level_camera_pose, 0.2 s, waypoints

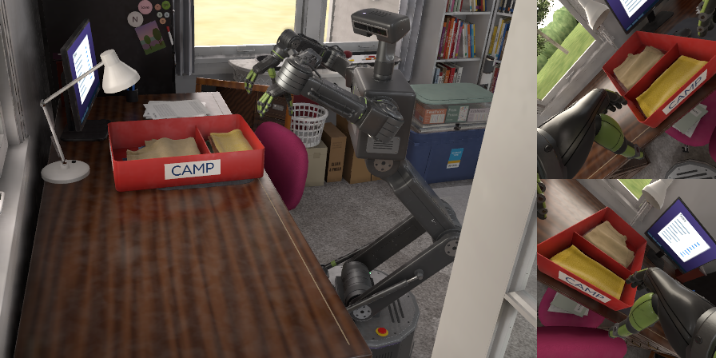R 7 696 2137, -1 100 0, -97 -1 -26, 90, tips 15 -6 124, 21 100 125, 4 99 125, -13 100 122, -28 100 105. L 60 699 1900, 0 100 0, 99 0 10, 90, tips 15 6 124, 21 -99 125, 4 -99 125, -13 -100 122, -27 -96 106. Base. Camera 956, 2 45 89, 100 -5 0
R502674784499600500403499474090t500500500i500500500m500500500r500500500l500500500 L515675725500600500599500510090t500500500i500500500m500500500r500500500l500500500 B500500500

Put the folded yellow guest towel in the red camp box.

R506673785500600499403499476090 L518674724500600500600500509090t500499500l499497498
